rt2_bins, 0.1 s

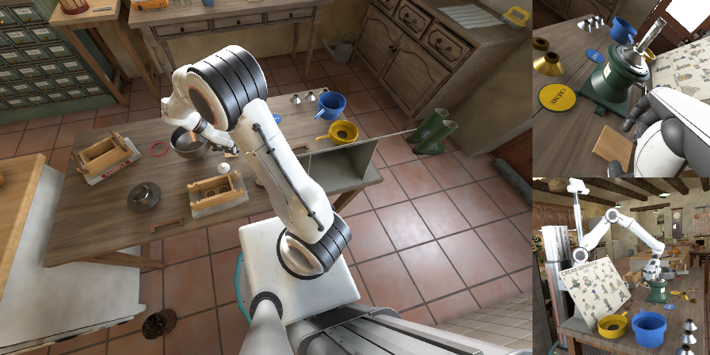R 560 151 22, 0 -1 -100, -14 -99 1, 35, tips 21 28 162, 22 105 163, 9 62 106, -14 57 94, -30 55 85. Base. Camera 4 140 739, 46 -13 -88, -27 -96 0

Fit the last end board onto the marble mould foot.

0 128 128 124 128 128 128 190 128 128 128 128 128 128 128 128 128 128 128 128 128 128 128 128 128 128
